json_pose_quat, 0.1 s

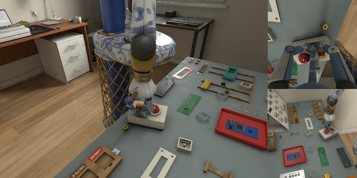R 365 -246 67, -1 1 -100, -99 15 1, 15, tips 0 -15 146, 13 9 147, -13 8 147. Base. Camera 709 -555 480, -65 52 -56, 63 78 -2
{"arm": {"position": [0.365, -0.246, 0.067], "rotation": [0.002, 0.652, -0.758, -0.006], "gripper": 0.015, "thumb": [0.000, -0.015, 0.146], "index": [0.013, 0.009, 0.147], "middle": [-0.013, 0.008, 0.147]}, "base": [0.000, 0.000, 0.000]}

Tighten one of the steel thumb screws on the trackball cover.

{"arm": {"position": [0.366, -0.247, 0.068], "rotation": [0.002, 0.654, -0.756, -0.005], "gripper": 0.019, "thumb": [0.000, -0.019, 0.146], "index": [0.015, 0.008, 0.147], "middle": [-0.014, 0.008, 0.147]}}
